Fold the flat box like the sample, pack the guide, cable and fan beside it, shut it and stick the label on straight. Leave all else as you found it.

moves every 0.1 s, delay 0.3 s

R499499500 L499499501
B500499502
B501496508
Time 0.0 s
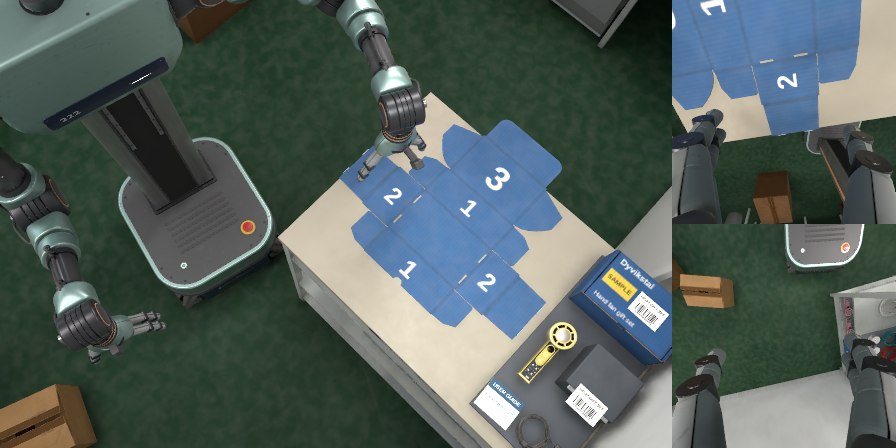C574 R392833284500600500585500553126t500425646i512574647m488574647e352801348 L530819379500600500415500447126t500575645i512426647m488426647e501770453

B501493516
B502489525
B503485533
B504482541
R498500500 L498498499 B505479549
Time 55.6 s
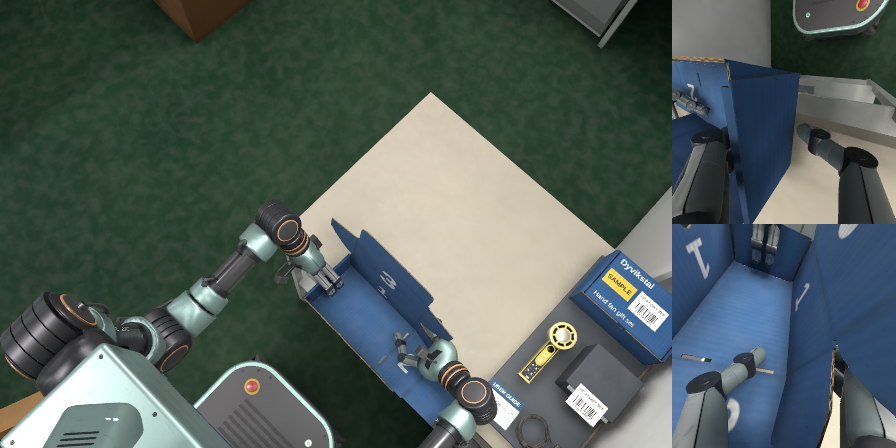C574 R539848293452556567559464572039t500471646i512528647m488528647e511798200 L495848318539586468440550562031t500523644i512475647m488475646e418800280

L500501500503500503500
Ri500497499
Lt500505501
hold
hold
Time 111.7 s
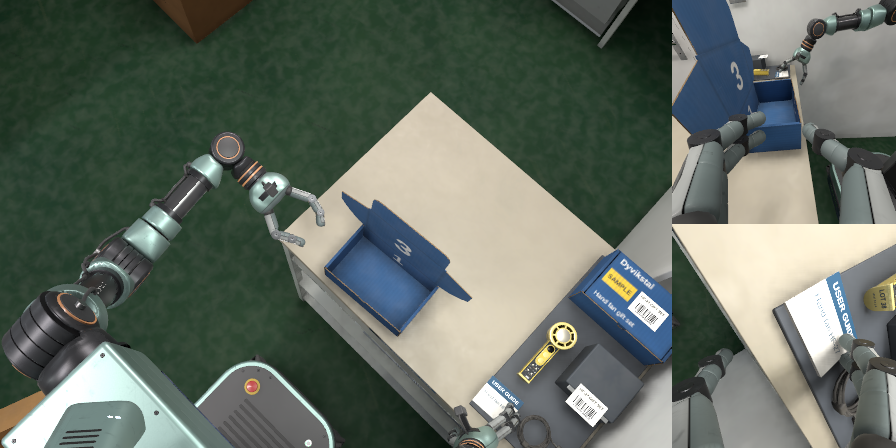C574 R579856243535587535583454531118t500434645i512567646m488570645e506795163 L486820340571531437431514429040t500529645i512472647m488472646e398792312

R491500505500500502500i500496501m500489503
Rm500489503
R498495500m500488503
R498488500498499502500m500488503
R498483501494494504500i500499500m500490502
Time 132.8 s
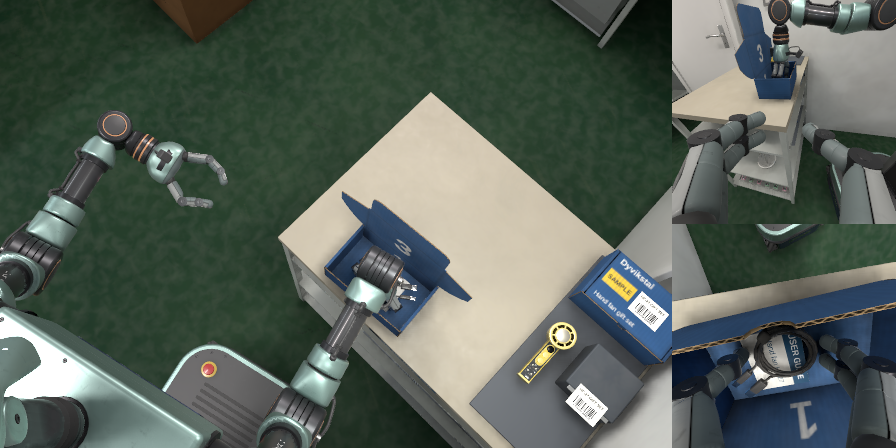C574 R523848314504600504437500578078t500452645i512547646m488547646e481797243 L435820361584531454449514415040t500529645i512472647m488472646e356792315

R501456496507500493500
R507459492507499493500
R514468486506498494500
R526480474504497495500
R538489460502497497500
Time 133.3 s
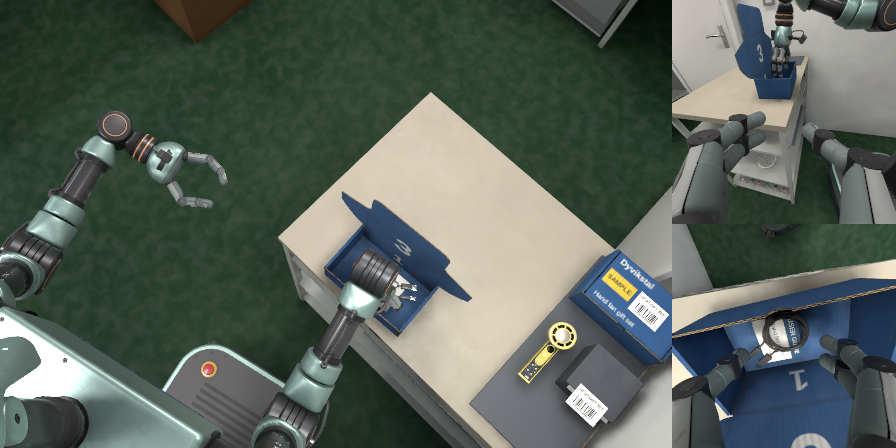C574 R523835314510599510437499577078t500452645i512547646m488547646e478798241 L435820361584531454449514415040t500529645i512472647m488472646e356792315

R546495452500496499500
R549498451497495502500
R549500455496496503500
R549501460496497502500
R549502463495501500500
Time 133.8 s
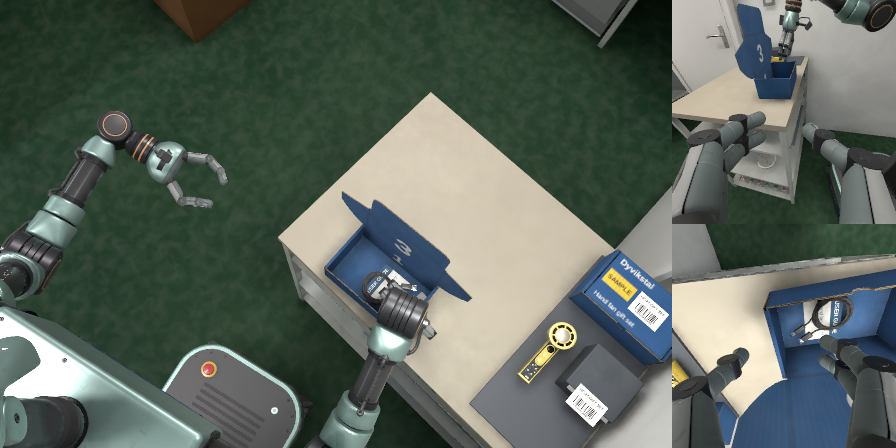C574 R541825296516597517432499573078t500452645i512547646m488547646e495798222 L435820361584531454449514415040t500529645i512472647m488472646e356792315

R549504467495508497500
R550506473497513496500
R549507482499514496500
R549507491501515496500
R550508497502516497500
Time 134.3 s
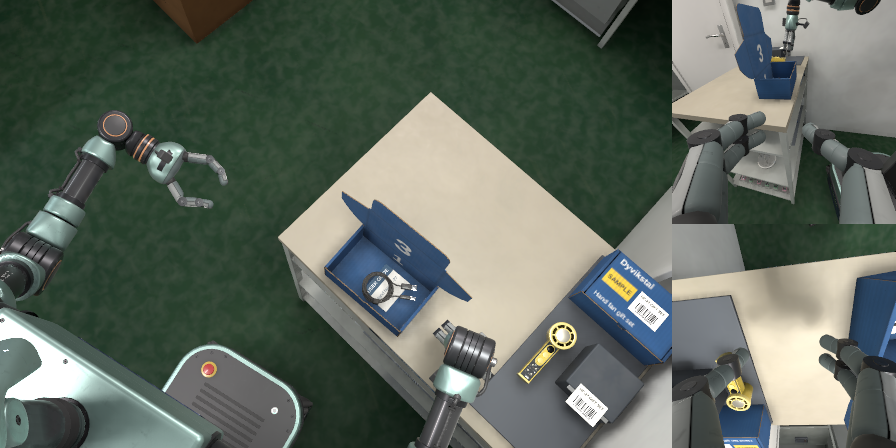C574 R567827276516598508435505576078t500452645i512547646m488547646e521782202 L435820361584531454449514415040t500529645i512472647m488472646e356792315

R550509504503516498500
R551509512503516498500
R538506513503512498500
R518502508
hold
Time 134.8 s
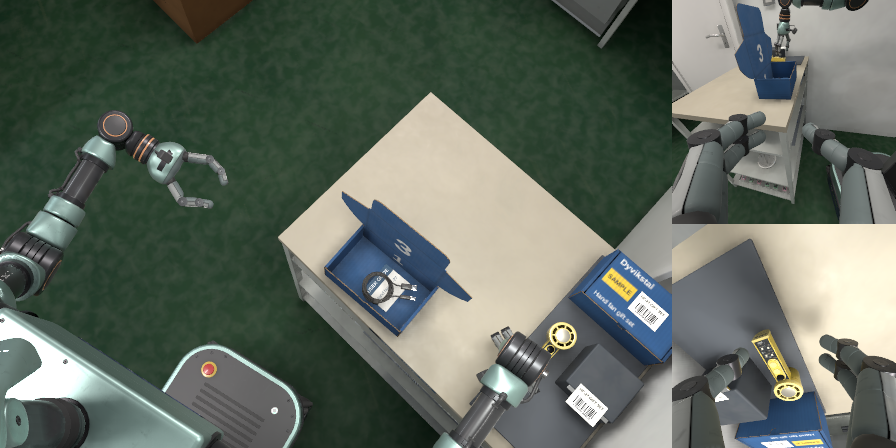C574 R595832273522597505459505591078t500452645i512547646m488547646e527778210 L435820361583531454449514415040t500529645i512472647m488472646e356792315

hold
hold
hold
hold
R498499502
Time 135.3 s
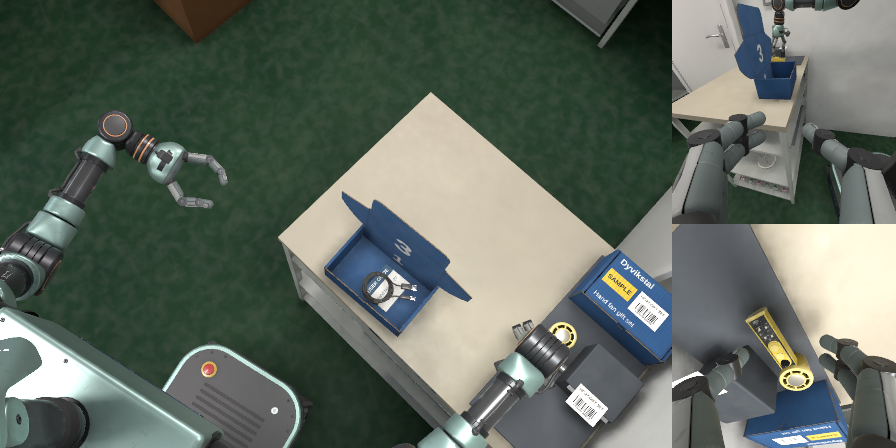C574 R602833276524597505466503594078t500452645i512547646m488547646e529776220 L435820361583531454449514415040t500529645i512472647m488472646e355792315

L499500500
R498498500
hold
hold
R502504498t500504500i500496500m500496500
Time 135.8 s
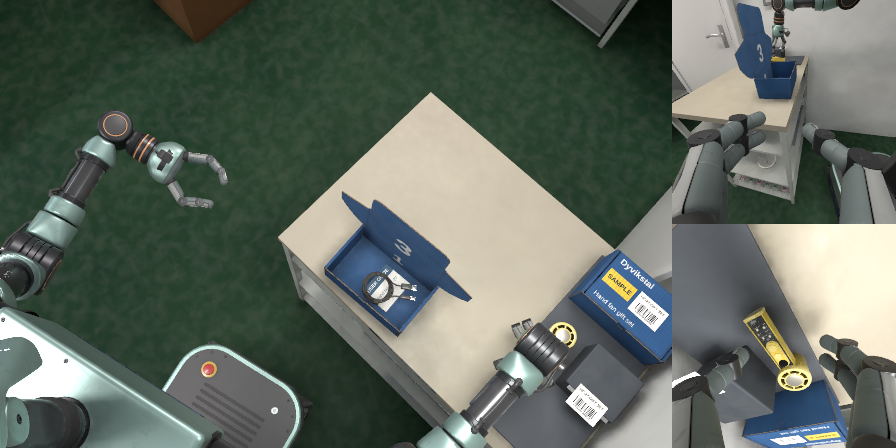C574 R602833277524597505466503594078t500452645i512547646m488547646e529777220 L435820361583531454449514415040t500529645i512472647m488472646e356792315

R504508497500501500500t500512500i500488500m500488500
R505510497t500512500i500488500m500488500
R505509498t500501500i500499500m500499500
R504509498t500505500i500496500m500496500
R504509498t500501500i500499500m500499500
R504508498500501500500t500506500i500495500m500495500
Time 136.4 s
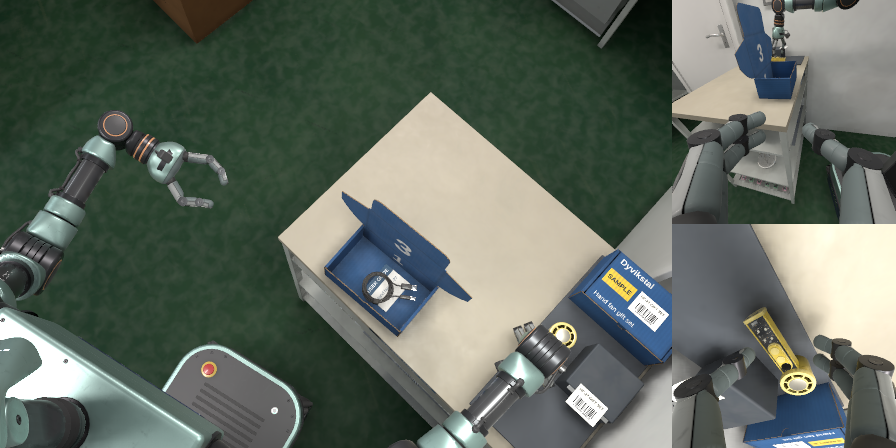C574 R604836276524597505467503594060t500461646i512538646m488538647e529776222 L435820361583531454449514415040t500529645i512472647m488472646e356792315

R504506498t500503500i500497500m500497500
R503506498t500504500
R503506498t500508498i500494499m500494499
R503505499t500499500i500499500m500499500
R502504499t500498500
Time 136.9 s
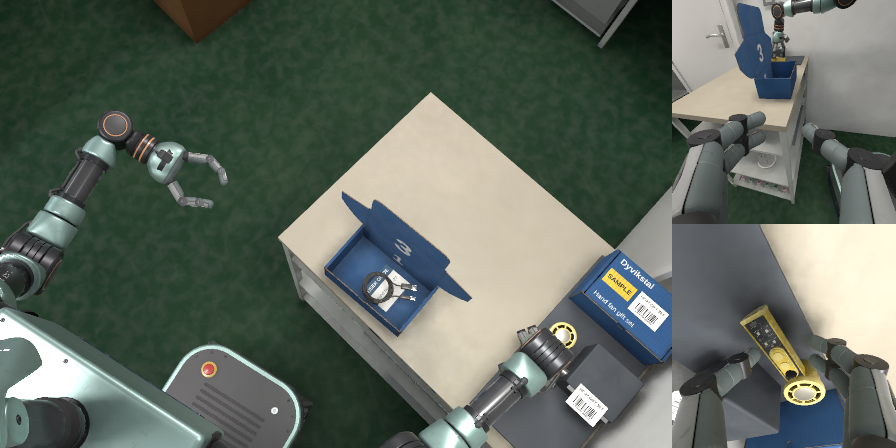C574 R606841276523597505468503595052t500465646i512534647m488535647e529776225 L435820361583531454449514415040t500529645i512472647m488472646e356792315

R501502499t500496501
hold
hold
hold
hold
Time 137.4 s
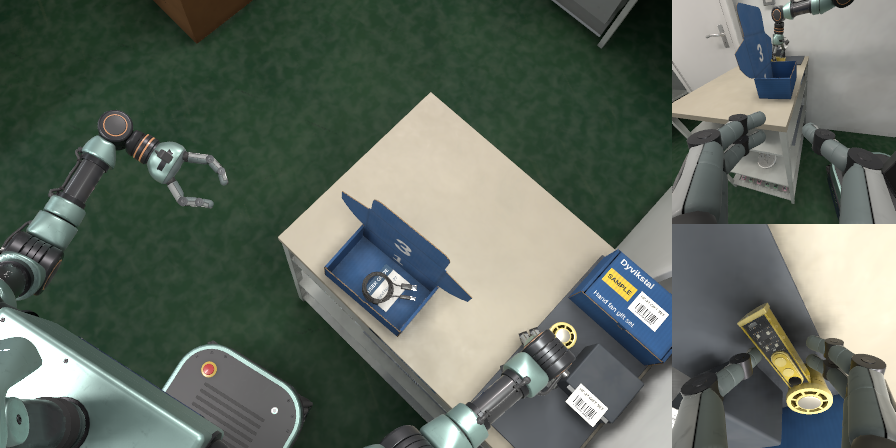C574 R608845275523597505468503595049t500467645i512532646m488533647e530775227 L435820361583531454449514415040t500529645i512472647m488472646e356792315

hold
R499498498 L499498499
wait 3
Rt500509500i500492500m500492500
Rt500512500i500488500m500488500
Rt500512500i500488500m500488500
Rt500512500i500488500m500488500 L499499499
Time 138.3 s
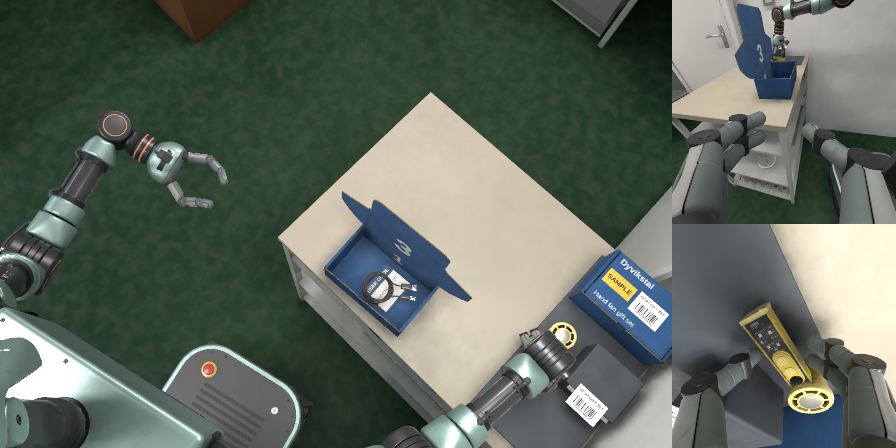C574 R608844275524597505468503595050t500466646i512533646m488533647e530775227 L435820361583531454449514415040t500529645i512472647m488472646e355792315

Rt500504498i500499499m500496498
Rt500511495i500496497m500490496
Rt500517492i500491496m500483494
Rt500518492i500489496m500482494
Rt500518493i500487496m500480494
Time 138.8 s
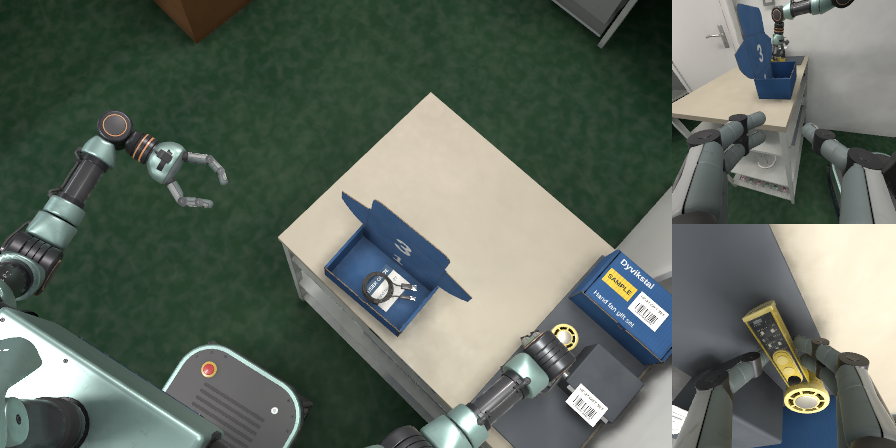C574 R608844275524597505468503595027t500478647i512518647m488525648e530775227 L435820361583531454449514415040t500529645i512472647m488472646e355792315

hold
hold
hold
R499495500
R498488501
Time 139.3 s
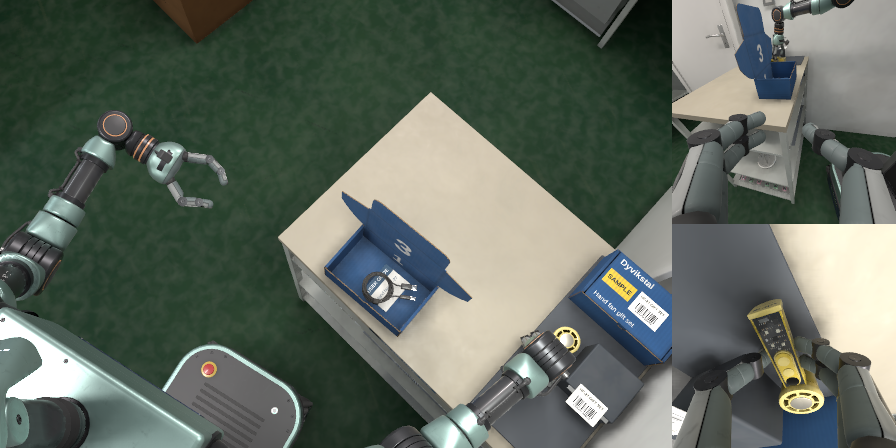C574 R608844275523597505468503595023t500480644i512518645m488523646e530775227 L435820361583531454449514415040t500529645i512472647m488472646e355792315

R492479499
R483470496
R473466492499493500500
R466469489497479500500
R461475487495466501500
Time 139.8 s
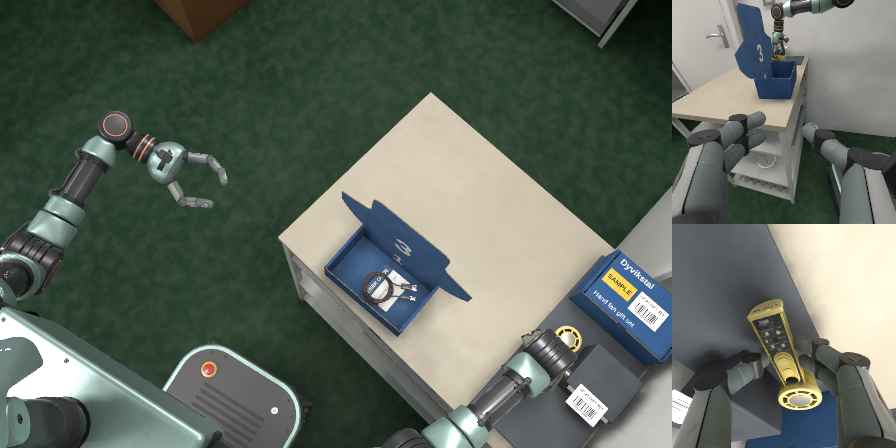C574 R607840275523597504468503595023t500480644i512517645m488523647e530775225 L435820361583531454449514415040t500529645i512472647m488472646e355792315

R458480487494459502500
R456483488494455502500
R456485492495455502500
R455486501498455502500
R452487513502454501500
